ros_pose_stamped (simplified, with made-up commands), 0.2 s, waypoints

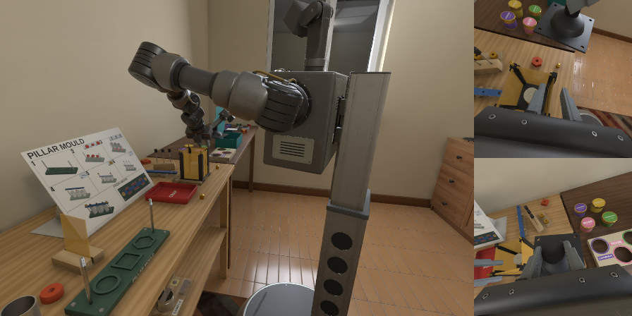R 590 -234 1044, 70 21 -68, 28 -96 0, 41. L 541 -76 979, 21 -63 -74, -95 -32 0, 30. Base. Camera -134 827 1267, 46 -84 -30, -87 -49 2
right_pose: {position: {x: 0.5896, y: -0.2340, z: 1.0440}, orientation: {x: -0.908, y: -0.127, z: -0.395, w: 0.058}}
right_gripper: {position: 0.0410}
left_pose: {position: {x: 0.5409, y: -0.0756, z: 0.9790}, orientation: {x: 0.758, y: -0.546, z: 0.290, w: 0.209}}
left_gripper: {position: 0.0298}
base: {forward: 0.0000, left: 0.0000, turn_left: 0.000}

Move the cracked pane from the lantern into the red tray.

right_pose: {position: {x: 0.5895, y: -0.2337, z: 1.0445}, orientation: {x: -0.908, y: -0.127, z: -0.396, w: 0.058}}
right_gripper: {position: 0.0012}
left_pose: {position: {x: 0.5402, y: -0.0762, z: 0.9629}, orientation: {x: 0.758, y: -0.546, z: 0.290, w: 0.209}}
left_gripper: {position: 0.0178}
